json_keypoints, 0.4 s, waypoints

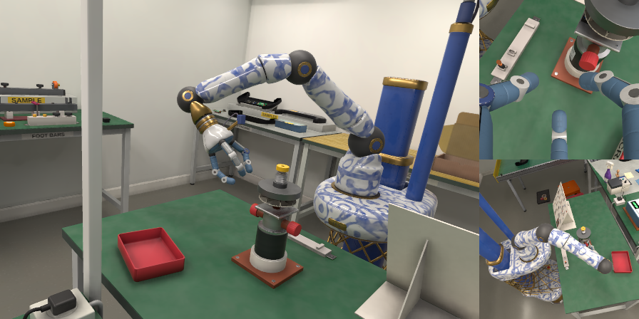R 478 -152 946, -21 70 -68, 97 4 -25, 48, tips 0 -32 147, 28 16 147, -28 16 147. Base. Camera 1114 425 1225, -71 -65 -27, -70 71 12
{"arm": {"points": [502.4, -236.2, 1027.8, 444.5, -153.6, 954.3, 510.8, -150.6, 937.4], "thumb": [0.0, -32.4, 146.6], "index": [27.7, 16.2, 146.8], "middle": [-27.7, 16.2, 146.8]}, "base": [0.0, 0.0, 0.000]}

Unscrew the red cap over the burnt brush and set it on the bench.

{"arm": {"points": [512.1, -235.1, 931.4, 473.4, -117.4, 916.9, 517.2, -129.2, 865.7], "thumb": [0.0, -32.0, 146.3], "index": [28.0, 16.4, 146.9], "middle": [-28.0, 16.4, 146.9]}, "base": [0.1, 0.2, 0.000]}
